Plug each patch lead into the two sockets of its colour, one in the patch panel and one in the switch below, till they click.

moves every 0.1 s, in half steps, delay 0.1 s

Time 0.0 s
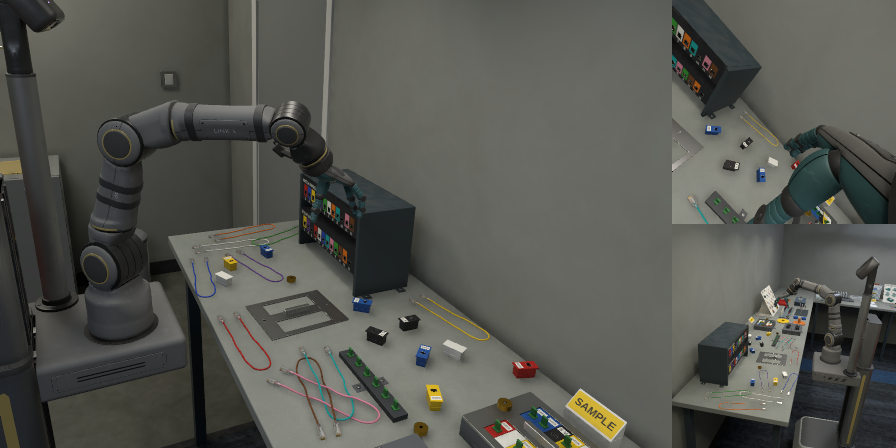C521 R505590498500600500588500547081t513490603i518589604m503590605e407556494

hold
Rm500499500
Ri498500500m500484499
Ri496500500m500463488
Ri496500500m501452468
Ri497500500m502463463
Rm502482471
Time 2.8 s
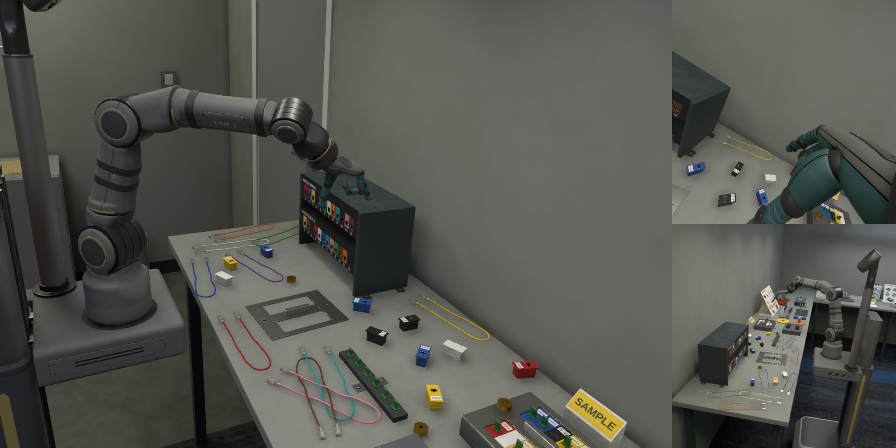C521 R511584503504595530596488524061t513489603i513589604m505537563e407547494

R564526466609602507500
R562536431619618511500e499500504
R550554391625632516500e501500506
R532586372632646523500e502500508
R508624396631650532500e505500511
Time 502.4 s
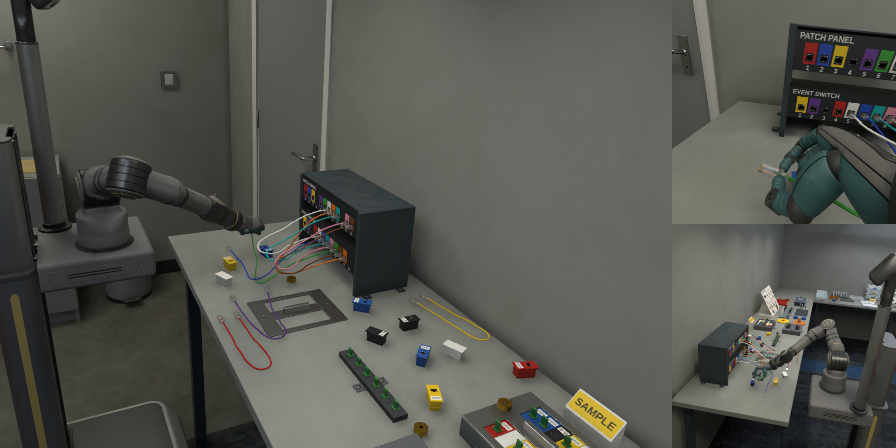C521 R443658635497576565599492514002t515528590i516547592m505537553e388589539

R555430458522590489500t502512494i502488492
R555432458522590489500t502514493i501487491
R555434462522588489500t502515491i502485489e540546523
R554436464522586489500e553534536
R554436467522584489500e565528557
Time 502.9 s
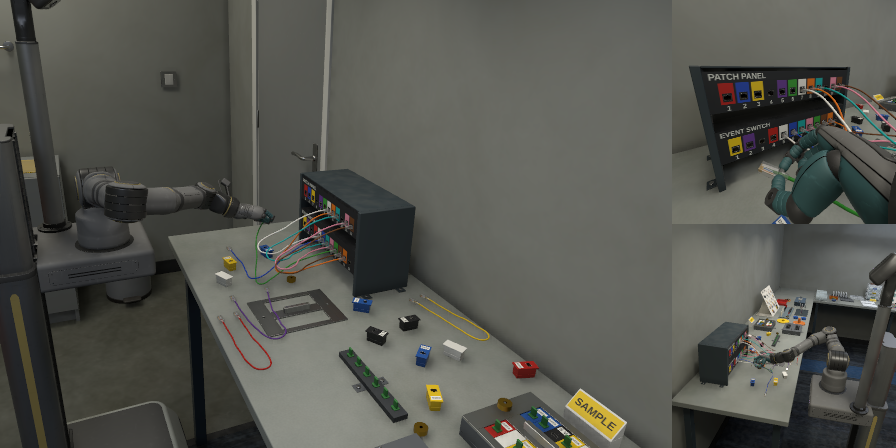C521 R457643625547563562584488447002t515528590i516547592m505537553e389603535

R556436468522586489500e574520573
R558434469521588488500e578514585
R559436470520590489500
R559442470520586489500
R563458473518574491500
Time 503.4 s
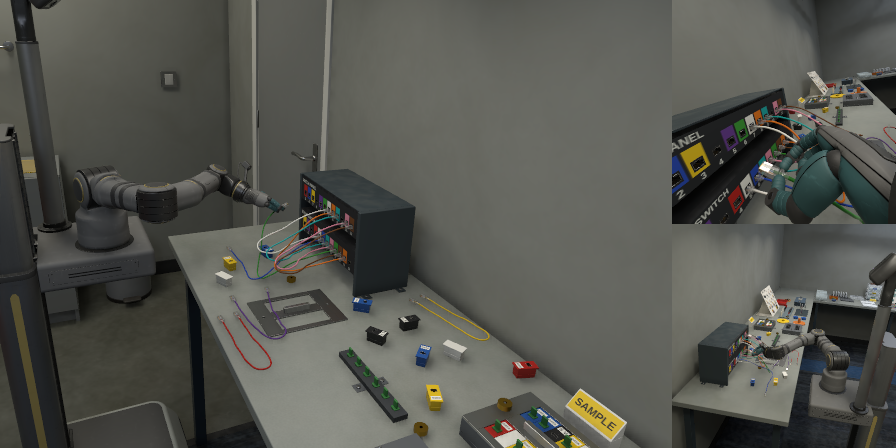C521 R470629617581551531538495408002t515528590i516547592m505537553e403606551

R567480473515560493500e538490572
R569506474509540494500e524490550
R565524476505524496500t501512494i502488492m500501499
R551528482
R535524488t502514493i503487491
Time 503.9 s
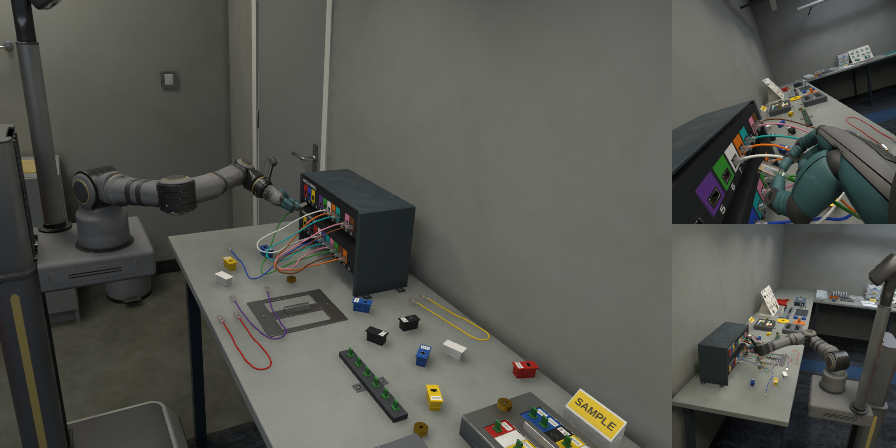C521 R483630612588546509510501401002t515528590i517547592m505538552e408605561

R519514494t501510495i501489493
Rt500506497i500493496
R503502499
Rt501507497
hold
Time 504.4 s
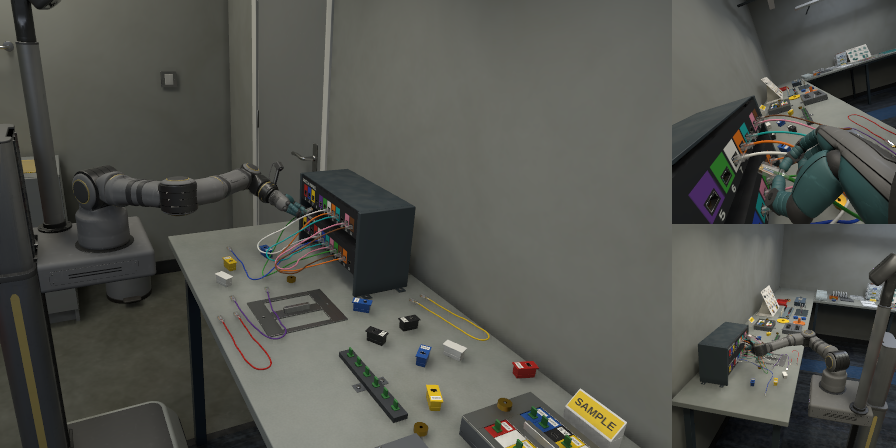C521 R485631611588546509510501400003t514527590i515547592m505538552e408606561

hold
hold
R516498509497502508500
R533496515493504514500
R544494521492504519500
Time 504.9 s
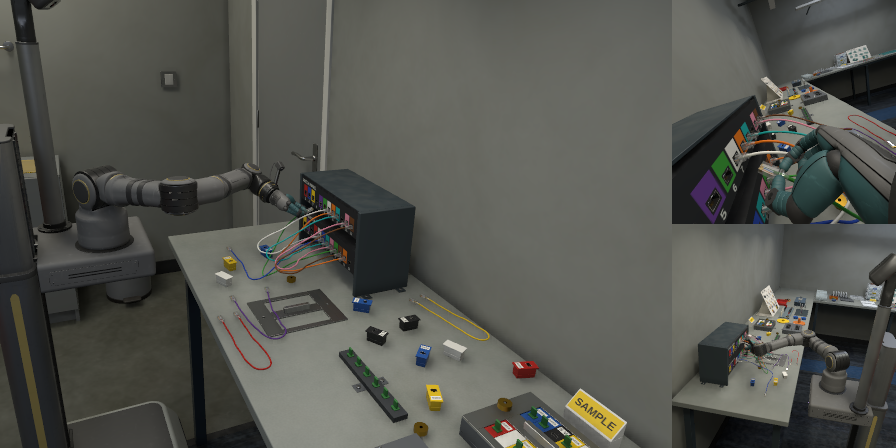C521 R487631612587549508509500400003t515527590i515547592m505538552e409605564

R544494521490504518500
R535496517494504513500
R524498511
R513498506
R506498502499500502500
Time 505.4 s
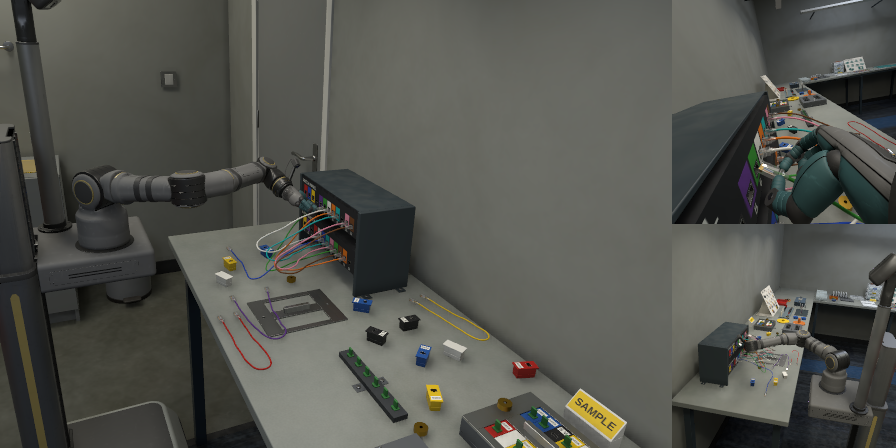C521 R494631615582556503507496400003t515527590i515547592m505538552e412604572

R503498499498498511500
R503498499496496524500
R502496501494496540500
R500494500492496550500
R500490500490498554500
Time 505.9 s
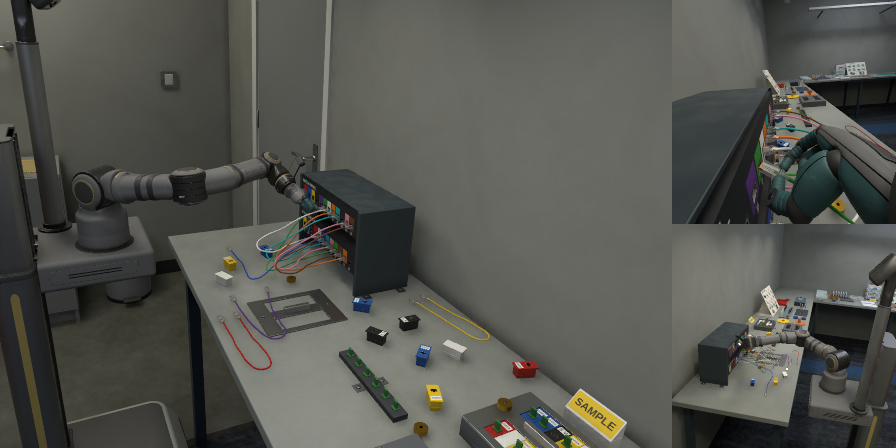C521 R494631615571570503509495401003t515527590i515547592m505538552e412602575

R502490501491498552500
R502488501492498543500
R502488501495496533500
R502490501494490523500
R503492502495480514500e498500492
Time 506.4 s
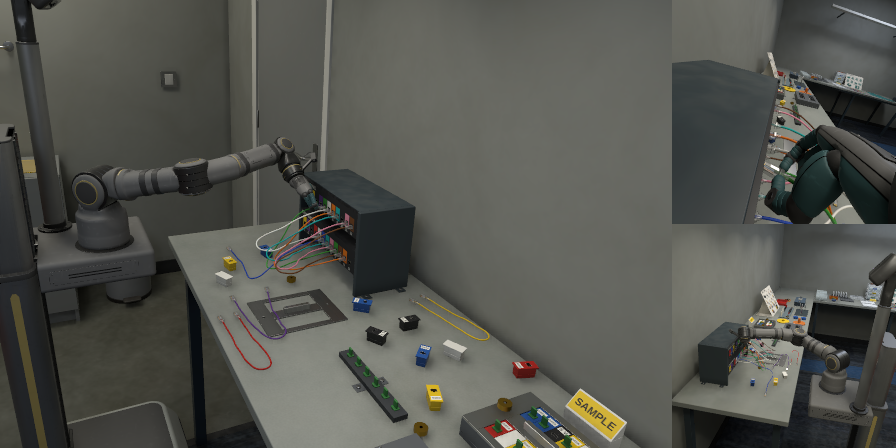C521 R493630615548588500514492401003t515527590i515547592m505538552e412599582

R503494499498468506500
R505496496501458498500
R506498495502456494500t500508496i502491494
R506500495503462492500t500510495i502490493
R508500496503474495500t501512494i503489492
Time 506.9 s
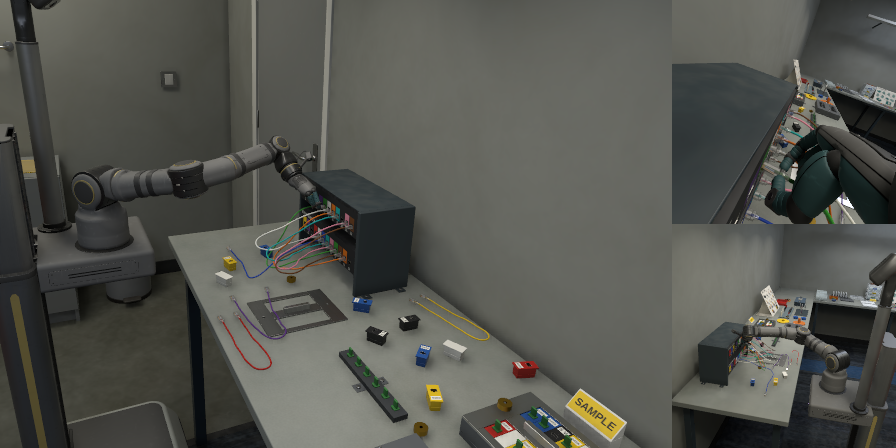C521 R493629614546588511538492408003t515527590i516547592m505538552e411599572

Rt501513493i502487491
R508502503501498498500t502514492i502486490
R505502503500510500500t503515492i503485490
R508502503
R508500503
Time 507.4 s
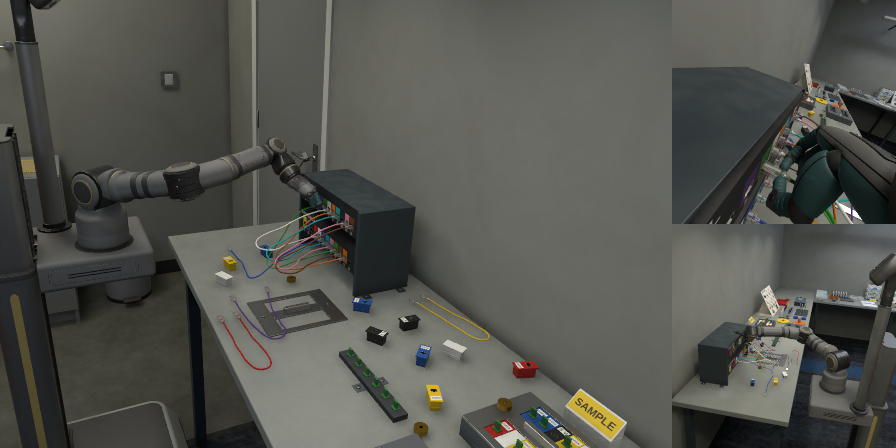C521 R494629614547588513540492409003t513528590i516547592m505538552e411599571

R509498501
hold
hold
hold
R501500498
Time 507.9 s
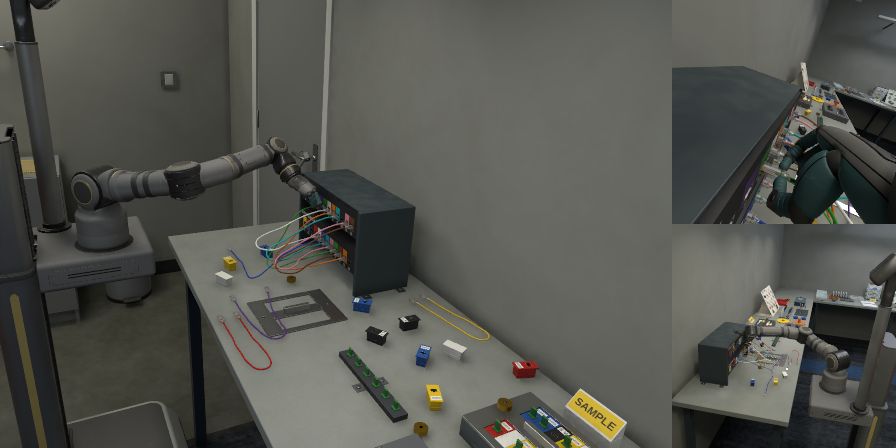C521 R494629614547588512539492408003t513528590i516547592m505538552e411599571

R490500493
R475502487501504496500
R462504481504508491500t503514493i502487491
R459506482508518474500t502509496i501491494e489514459
R465510488514528459500t503507497i501493496e493522468
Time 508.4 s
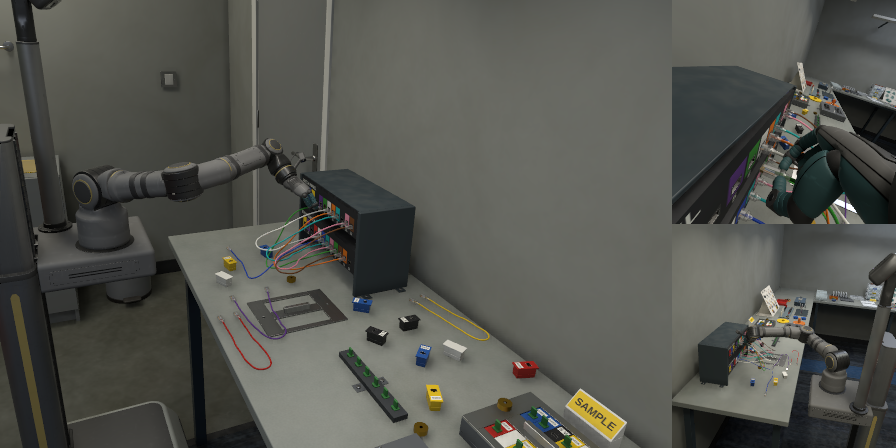C521 R489629612552585512535492407003t514528590i516547592m505538552e409599566

R473514494519534448500t502507497e498528482
R478514497520536443500e504530498
R484514499517532451500
R487510501512524462500
R493506500509516477500
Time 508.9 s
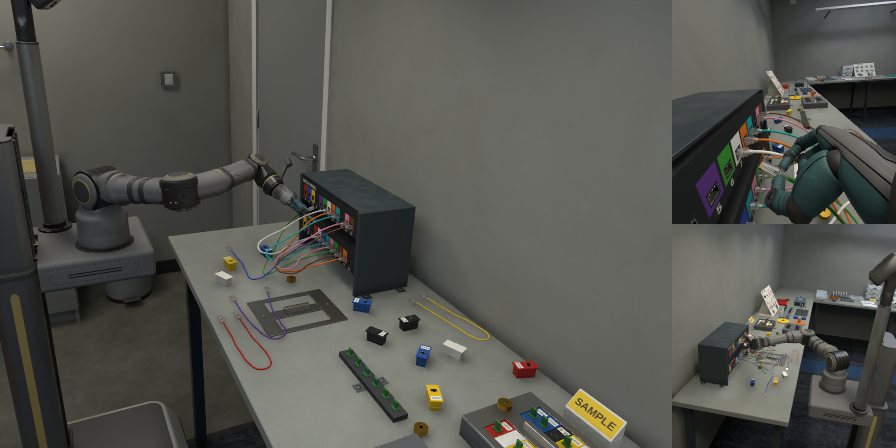C521 R486631611579561505511495401003t515527590i516547592m505538552e409604564

R497502501
hold
hold
hold
R500500500
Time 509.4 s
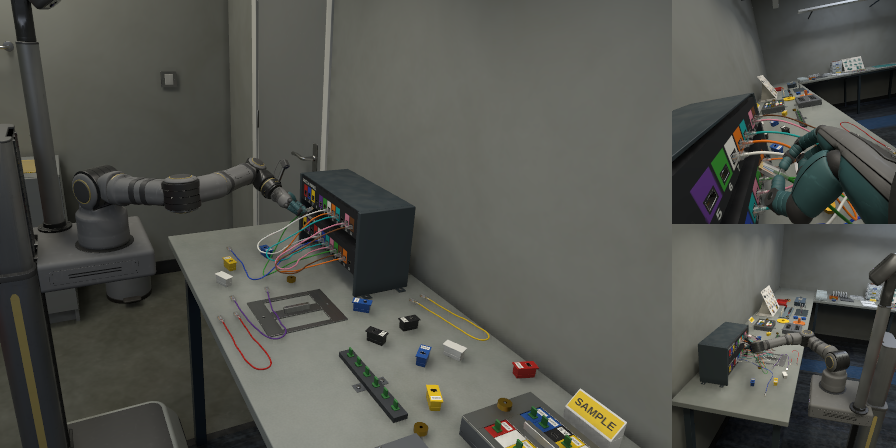C521 R485631611583556504507497400003t515527590i516547592m505538552e410605564

hold
hold
hold
R515500506501498506500
R531500514502496511500
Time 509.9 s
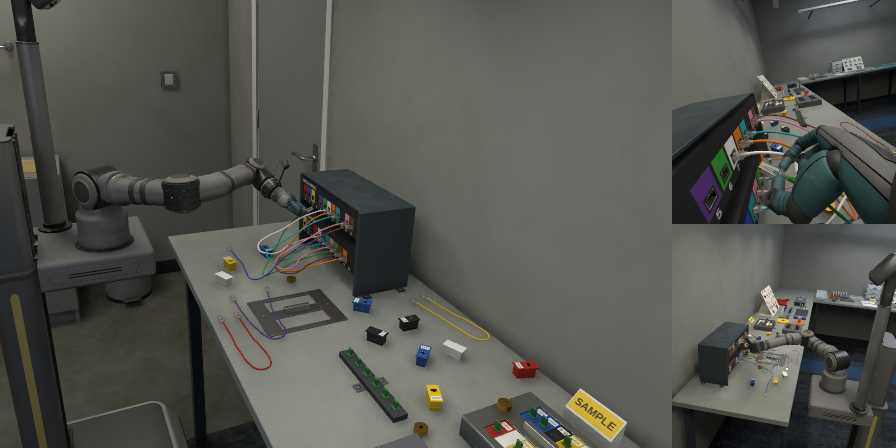C521 R486631611582557504507497400003t515527590i516547592m505538552e410605565

R542500519503496514500
R542500519504496512500
R533500515503496509500
R522500510
R513500506
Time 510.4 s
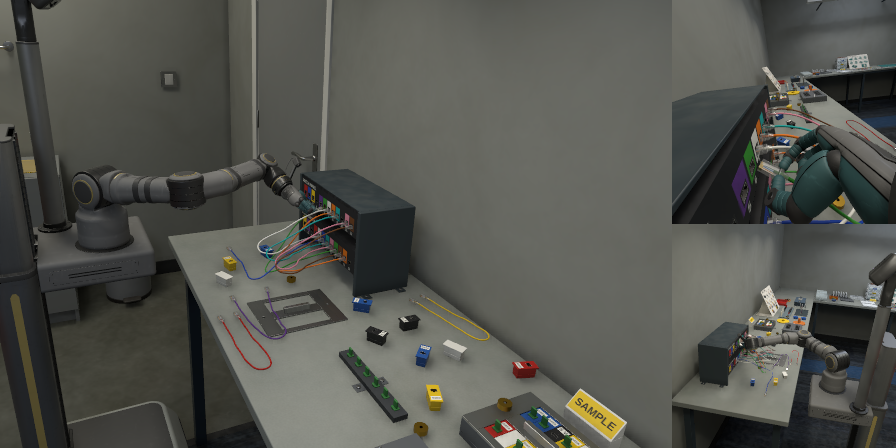C521 R493632614577563507510499400003t515528590i516547592m505538552e411605570

hold
R504498501498498511500
R503498499496496524500
R501496498493496539500
R500494500490498549500
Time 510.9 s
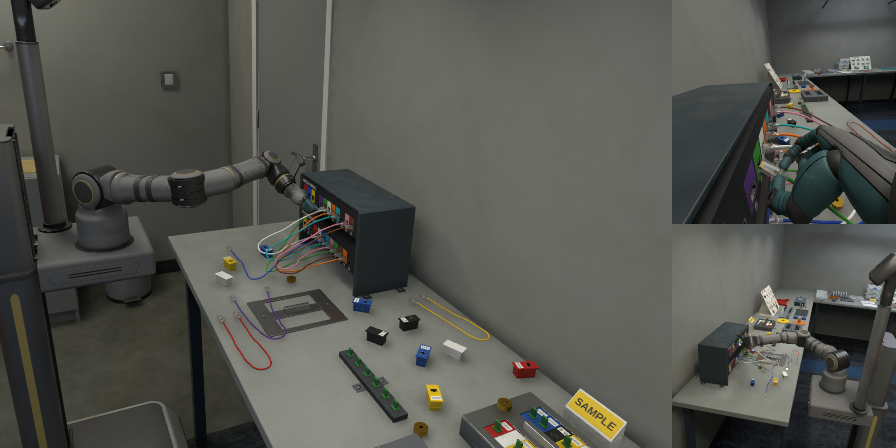C521 R494632615572569507511499401003t515528590i516547592m505538552e412604572

R500490500490498554500t501510496i501490495
R502488501490498554500t501511495i501489493
R502490501491498545500t501513494i502487492
R502490501493496534500t501509496i501491495
R503490502495490521500e500498522
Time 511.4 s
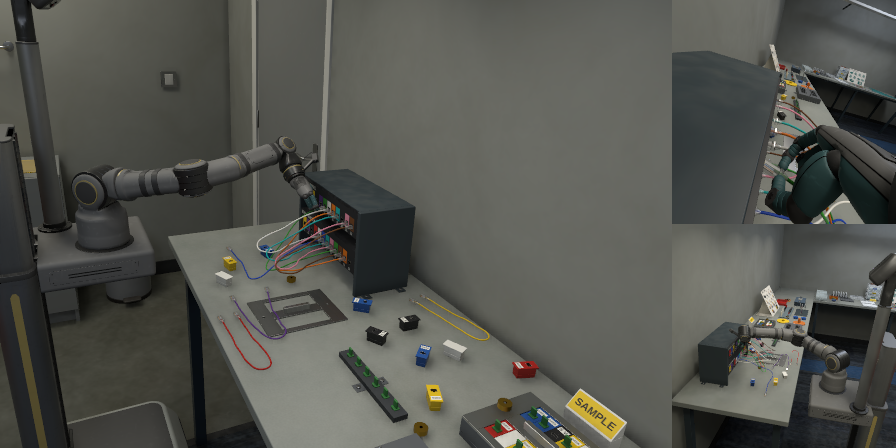C521 R493631615543590502513496401002t514528590i517547592m505538552e412599583

R503492502498480513500
R506494499499468504500t501510496i499490494
R507496497501458498500t501511495i499489493
R507498497502456494500t502513494i498487492
R507502497502460494500t502515492i497486490
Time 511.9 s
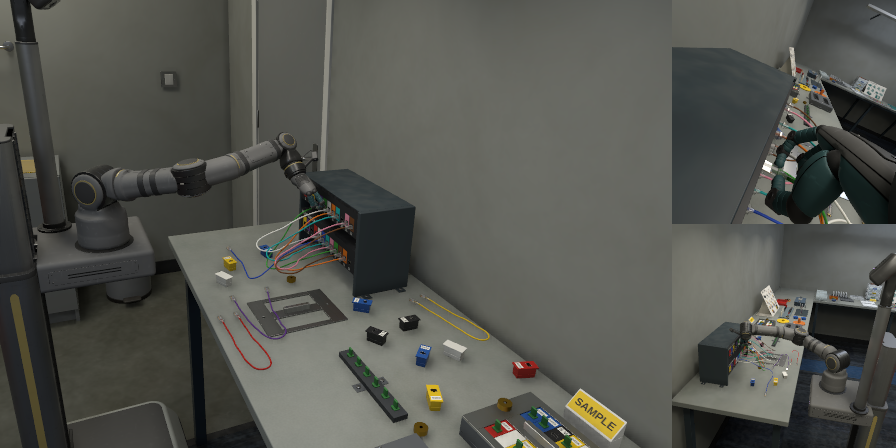C521 R493629614538592510534496406002t514528591i519547593m505538552e412599577

R503504495502472497500t503516491i500484488
R503508495i502483487
R504506498503500499500
R506506499501510498500
R507504500
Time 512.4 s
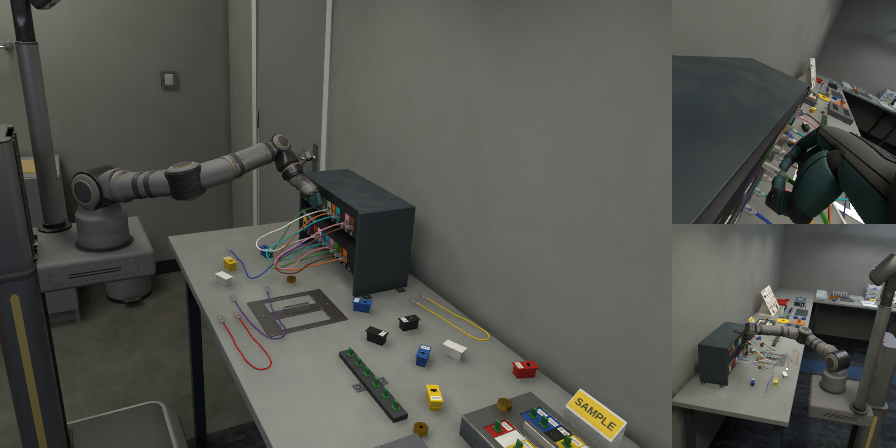C521 R494629614538591514543496410002t514528591i515547593m505538552e411599572

R508504498500508500500
R508502498
hold
hold
hold
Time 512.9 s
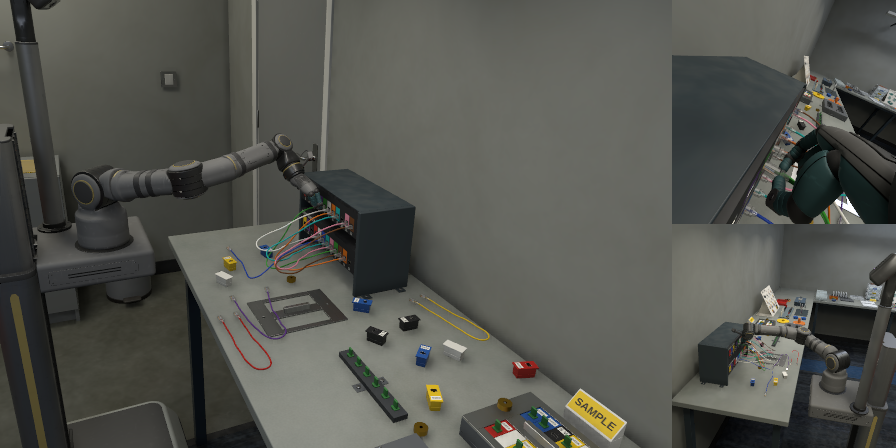C521 R494629614539591512539496408002t514528591i515547593m505538552e411599574

R506504499493502495500t502515492i503485490
R507506500486506493500t502513494i503488492
R507504500480508491500t501510495i502490493
R507502500480508491500t501509495i502491494
Rt501508497i502492495
R509502501t500507497i500493496
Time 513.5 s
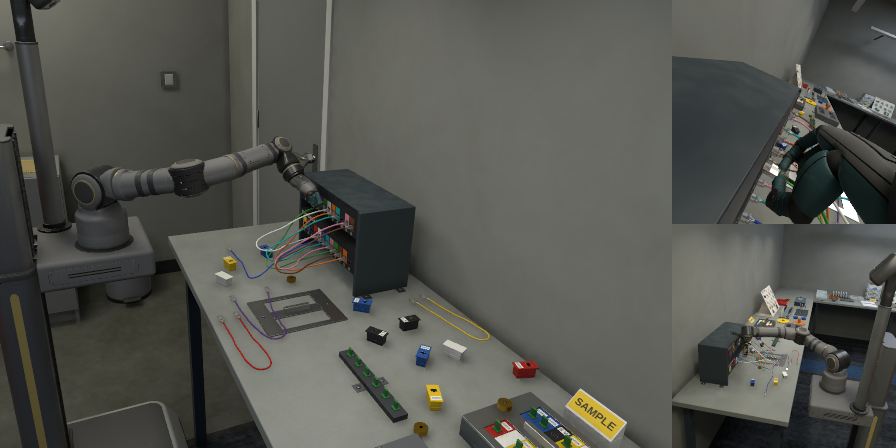C521 R494629614543590503535486407002t514527591i517546593m505538552e412598577

Rt501507497i500494496
Rt502506498
hold
Ri501494497
Rm500500501
Ri501495497
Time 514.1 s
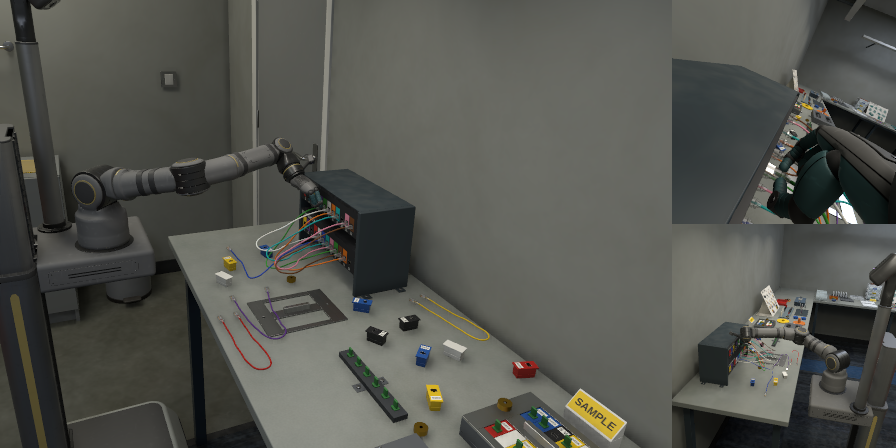C521 R495629614544590500534483408003t512527590i515547592m505538552e412598578

Rt503510496i502491495m500499502
Rt503515493i503486491
R507502500t503517491i503484489
R511502502m500500499
R512504503t504518491
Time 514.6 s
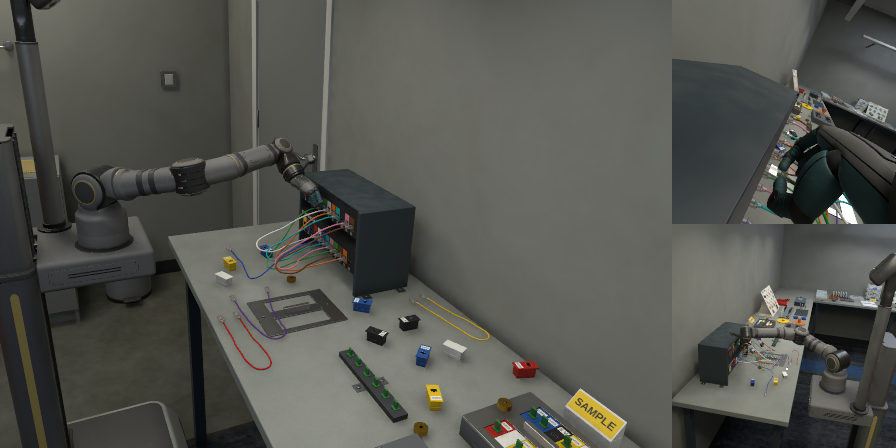C521 R495629614544590500534483408002t512527590i516547592m505537554e412598579

R514506505
R515506506
R515508506
R514508505
hold
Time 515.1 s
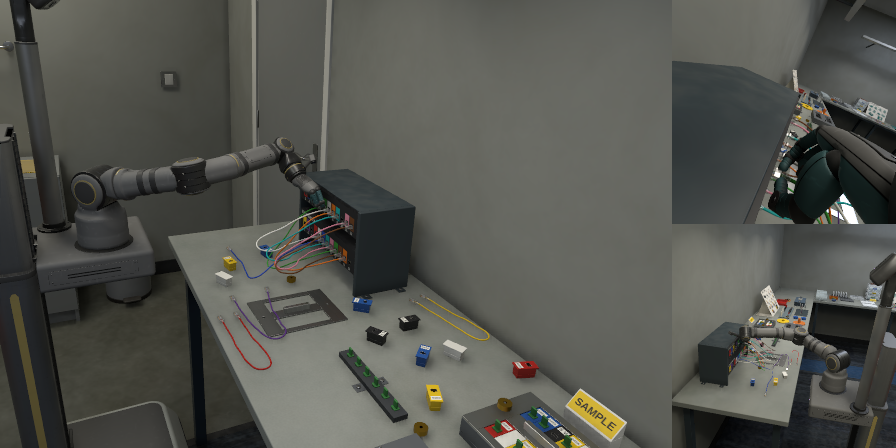C521 R496629615544590499534483408002t511528590i516547593m505537553e412598580

hold
hold
R504506501
R497506498
hold
R497506498
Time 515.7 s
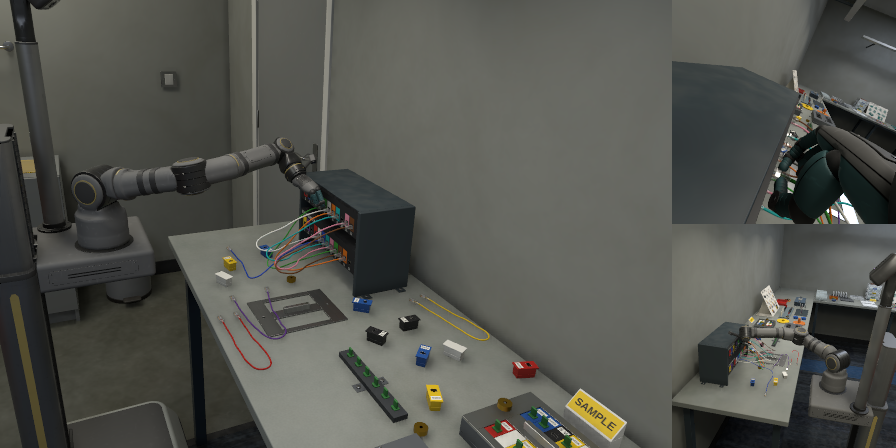C521 R496629615544590499534483408002t512528591i516547593m505537553e412598580

hold
R499504497
R499504497
hold
hold
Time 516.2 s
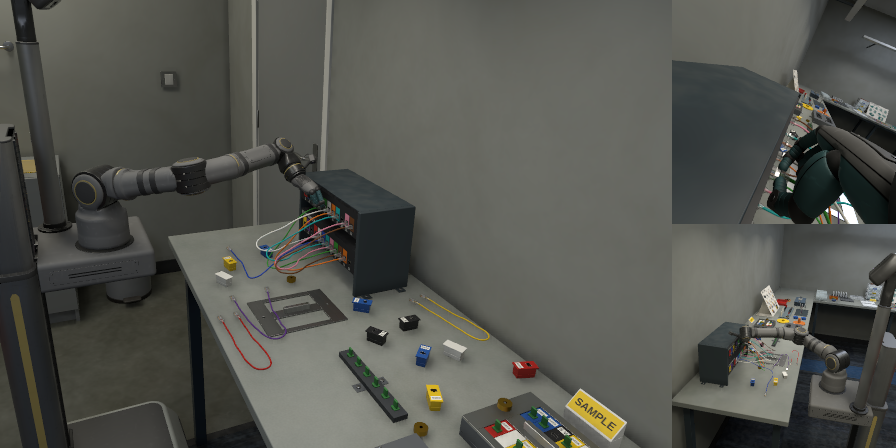C521 R495629615544590500535483408002t513528591i516547593m505537553e412598579

hold
R501504498
Rt502513493i502487491
Rt501505498i501495498
Rt500499500i500501500
Rt500498500
R503504499t500498500i500502500
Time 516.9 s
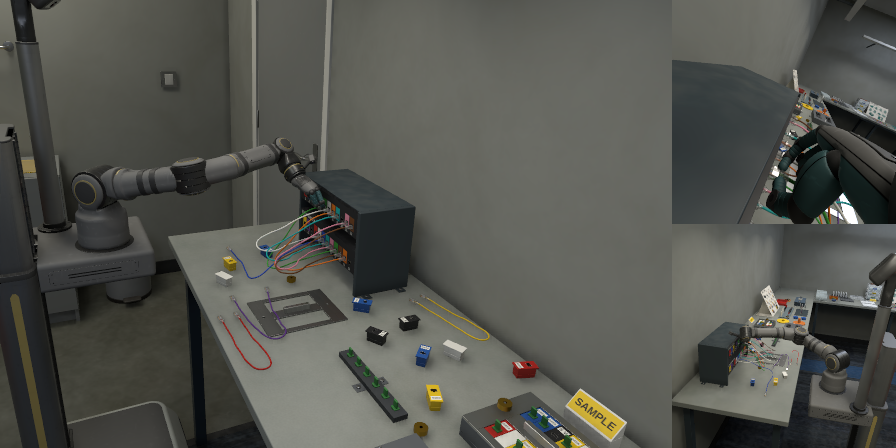C521 R495629615544590500534483408003t513527591i516547593m505537553e412598579

Rt500497500i500503500
Rt500495500i499508500m500500501
Ri499510499m500499505
Rt501499500i498510500m500499506
Rt501502500i498507500m500499506
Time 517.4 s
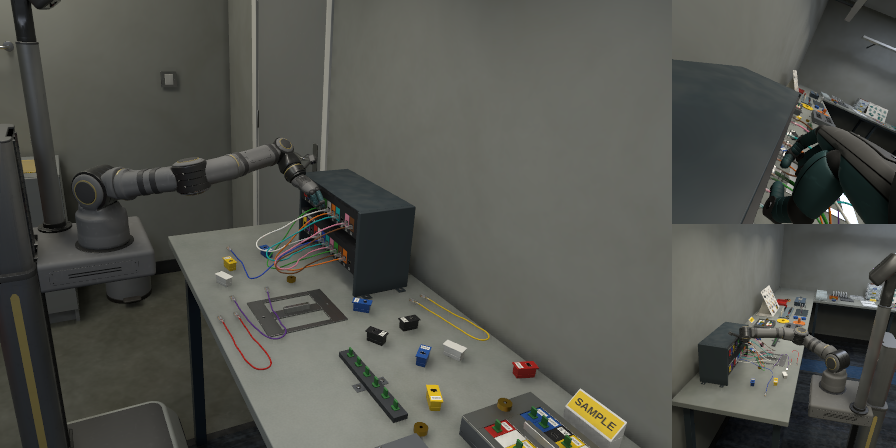C521 R495629615544590499534482408011t513522591i516554591m505536557e412598579

Rm500500505
Rt501502500i498504501
hold
Ri498503501
Rm500500501
Ri498502502
hold
R501502496501500496500i498501502e501510491
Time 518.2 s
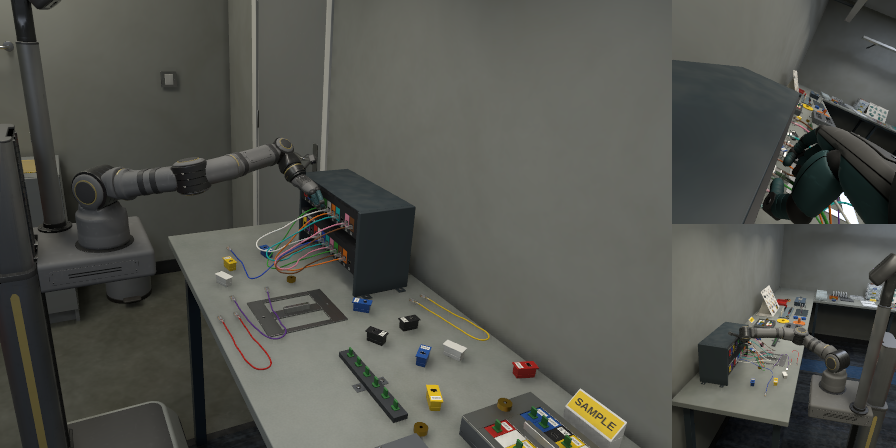C521 R495629615544590499535482408009t514524591i514556591m505536562e412598579

R501504496505498489500
R501504496508496481500
R501504496513494475500
R501504496515492471500i499501501
R501506496516492470500
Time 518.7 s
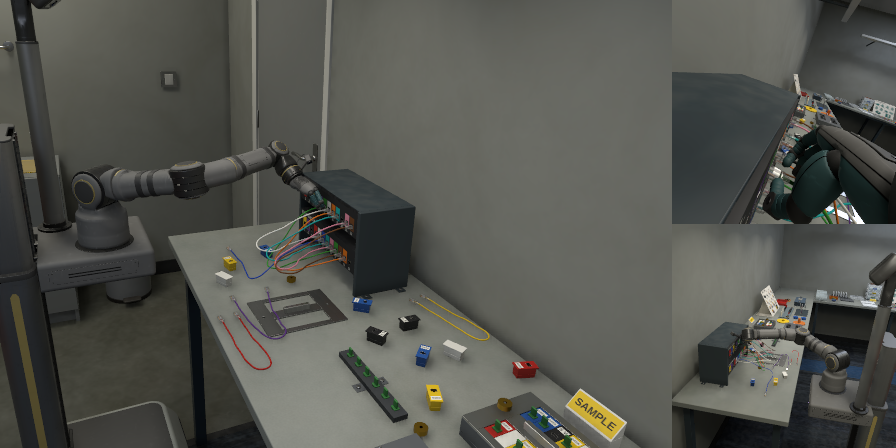C521 R496629615555584505535482408008t514524591i514555592m505536562e411600573

R502506497513492470500
R502506497512494472500
R504506498509496480500
R503506499508496488500
hold
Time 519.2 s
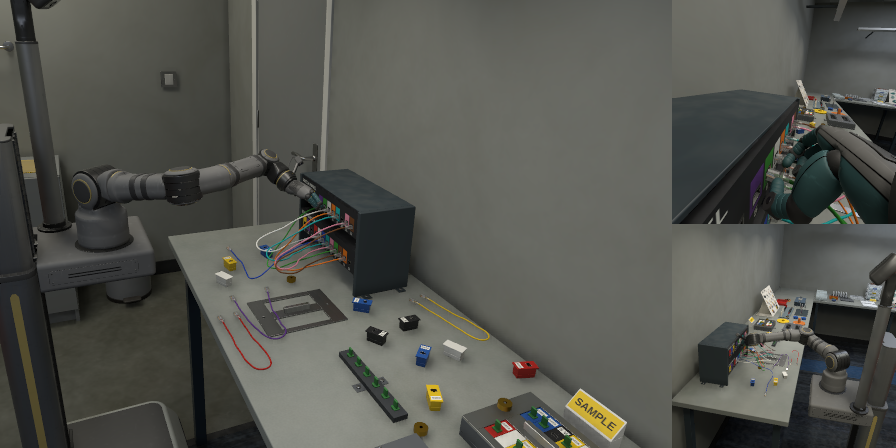C521 R496629615568573513536483408008t514525591i515554592m505536562e410601567

hold
hold
R501506498
R497506498
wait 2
Ri499501501
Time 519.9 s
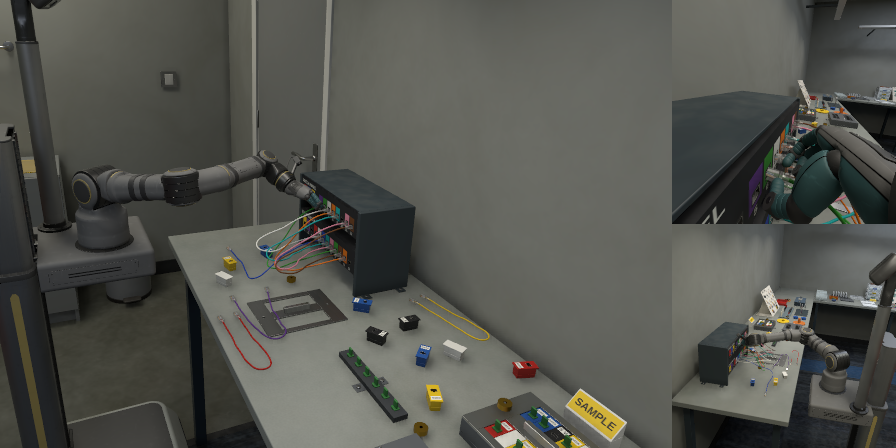C521 R495629615568572514537483409008t514525591i514555592m505536562e410601566

hold
Rt500502500i500498501
Rt500504500i500495500
Ri501495500
Rt500503500i501494500
Rt500497500i501495500
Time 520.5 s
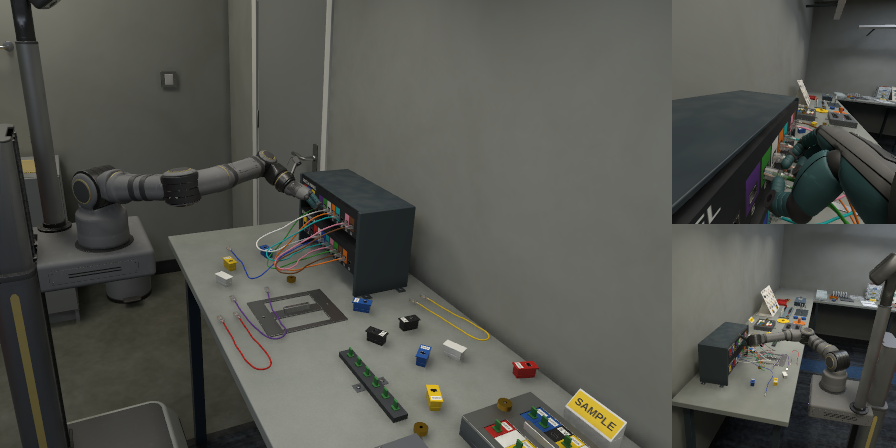C521 R495629614568572514536483408003t514528591i515551592m505536562e409601565

Ri500495500
Rt501503497i501495496m500500499
Rt501511494i502490493m500500498
Rt502516492i503486490m500500497
Ri503487492m500500497
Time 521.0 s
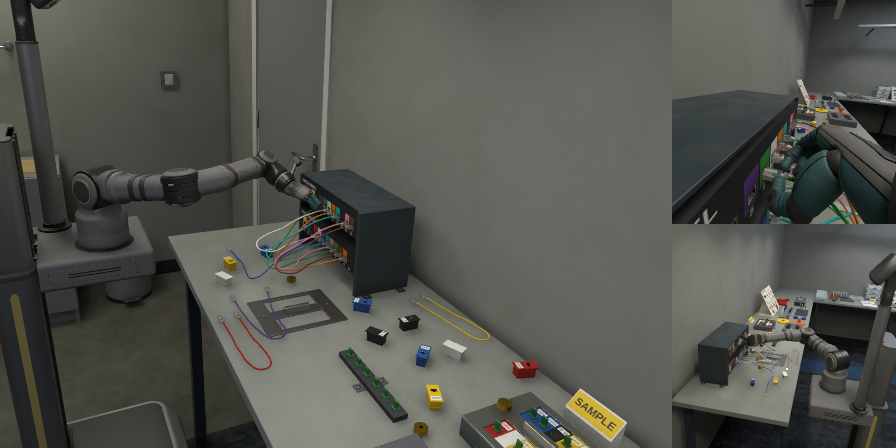C521 R495629614568572514536483408002t515527590i516548591m505536561e409601565

Rt502515492i503486491m500500497
Rm500500497
Rt502515492
Rm500500497
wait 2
R505504503m500501498
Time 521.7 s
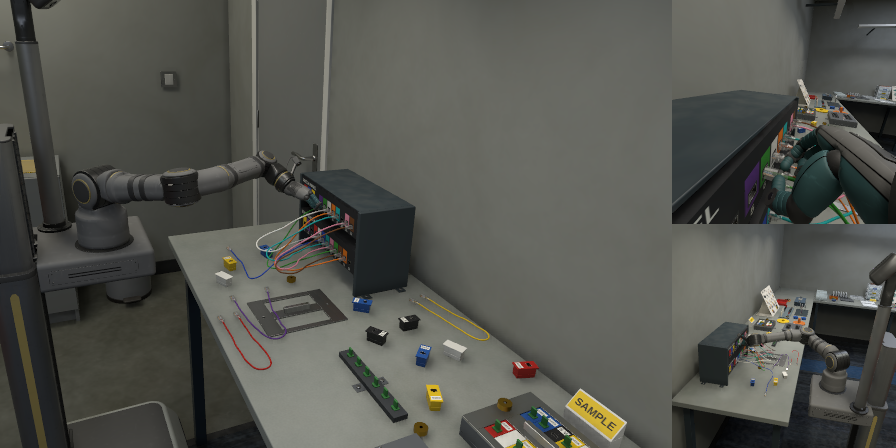C521 R495629614568572514537484408002t515528590i515548591m505536555e409601565

R508504506
R513504506
R514504507
R516506509
R514508507
hold
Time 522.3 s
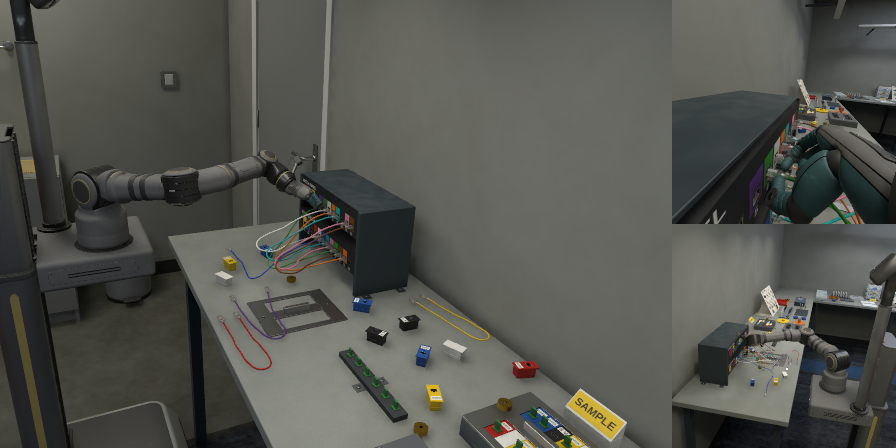C521 R496629615568572514536483408002t515528590i515548591m505537553e410601567

hold
hold
R503508499
R498506499
R497506498
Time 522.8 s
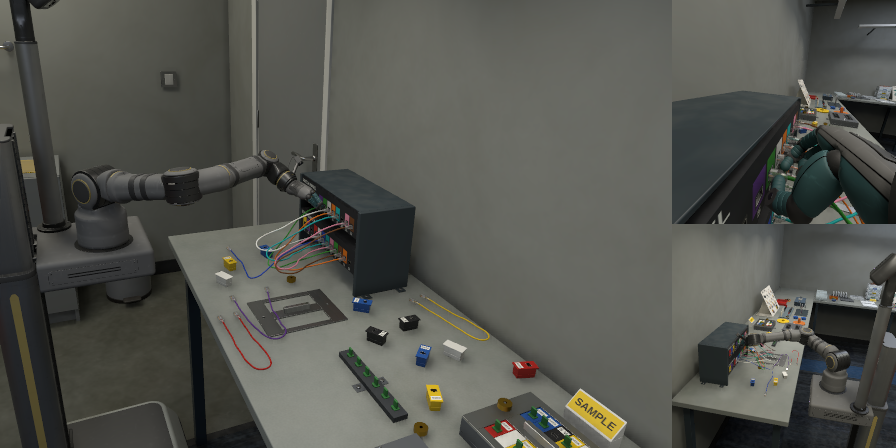C521 R496628615568572514537484408002t515528590i515548591m505537553e410601566

R497506498
hold
R497506498
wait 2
R498506499
R501506498t501512494i502489495
R503506499t500504498i501496498
Rt500499500i500501500
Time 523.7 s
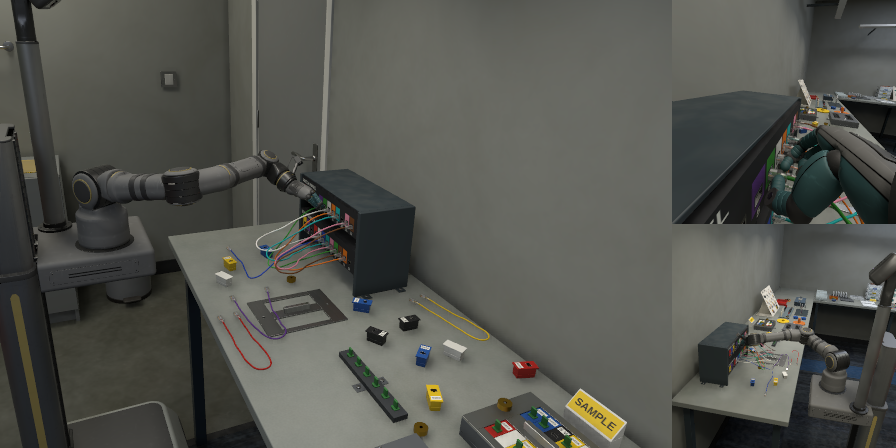C521 R496629615568572514537484408002t515527590i516547591m505537553e410601566

Ri499502500
Rt499498500i499503500
R500504500t500497500i499503500
Rt500496500i499504501
Rt500498500i499505501
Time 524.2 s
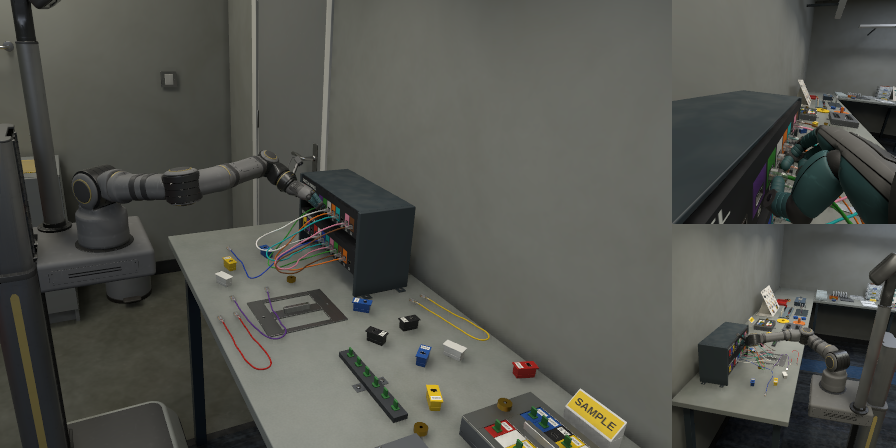C521 R496629615568572514537483409005t515526590i516548590m505537553e410601566

Ri499505501
Ri499505501
hold
hold
R493490495i499503501
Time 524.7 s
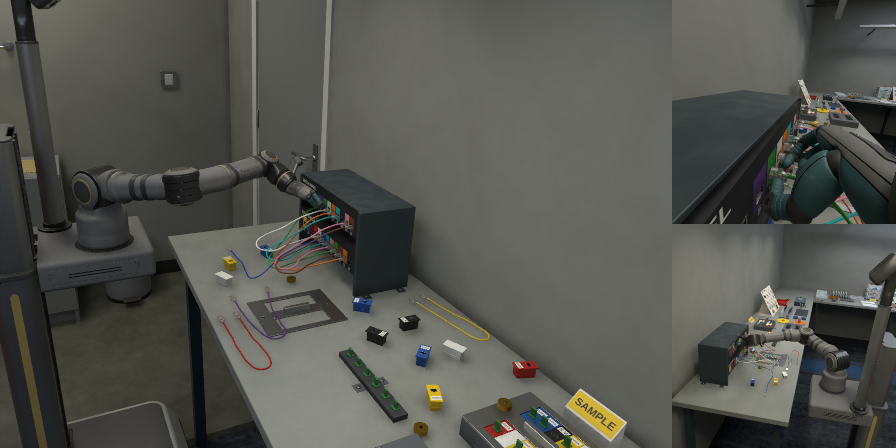C521 R496629615568572514537483409009t515524590i515552590m505537553e410601567

R486478495i499503502
R486476495e490464493
Rt500501500i500500501m500499504e485434504
R496494499i500499499m500499506e480412518
Ri500499499m500499506e476404527
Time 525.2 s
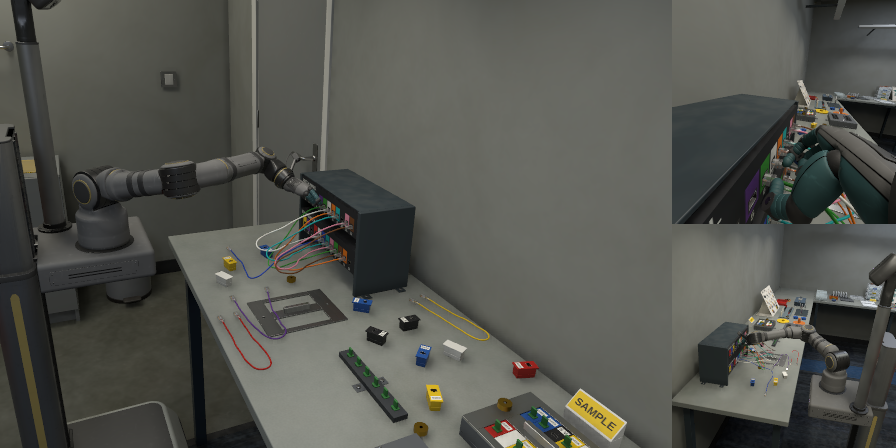C521 R495626615568572514537483408009t515524590i514555592m505536557e408593566

Rm500500505e472406537
Re468408546
Rm500501502e467416555
Re465424558
Rm500500501e465434561
